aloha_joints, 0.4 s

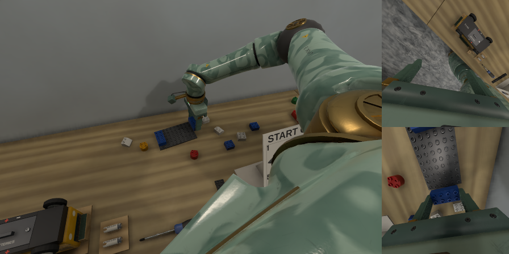R joints 89 63 -117 91 -112 68 -57, 444 -411 53, 0 0 -100, 93 -38 0, 63. L joints 3 139 6 110 164 -91 45, 371 374 427, 0 0 -100, 0 -100 0, 110. Torso joints 368. Base. Head -45 50. Camera 110 -54 600, 45 -45 -77, -71 -71 0
[0.055, 2.424, 0.103, 1.927, 2.868, -1.583, 0.785, 1.00, 1.555, 1.093, -2.034, 1.580, -1.956, 1.183, -0.990, 0.57, 0.368, 0.000, 0.000, 0.000, -0.786, 0.873]

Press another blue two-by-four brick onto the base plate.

[0.055, 2.424, 0.103, 1.927, 2.868, -1.583, 0.785, 1.00, 1.541, 1.050, -2.026, 1.571, -1.963, 1.181, -0.950, 0.48, 0.368, 0.000, 0.000, 0.000, -0.786, 0.873]
